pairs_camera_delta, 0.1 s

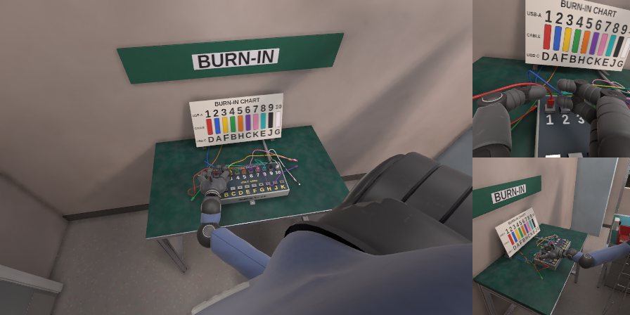R -103 57 1039, -3 -52 85, 100 -10 -2, 16, tips 0 -20 159, 15 19 160, -15 19 160. Base. Head -35 50. Camera 952, 0 -64 -77

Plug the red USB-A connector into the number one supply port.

position x=-6 y=-3 z=+5 rotation rx=+0.6 ry=+0.2 rz=+0.3 grip=+1 thumb thumb_x=+0 thumb_y=+0 thumb_z=+0 index index_x=+0 index_y=+1 index_z=+0 middle middle_x=+0 middle_y=+0 middle_z=+0 | base forward=+0 left=+0 turn_left=+0.0 | head pan=+0.1 tilt=-0.1
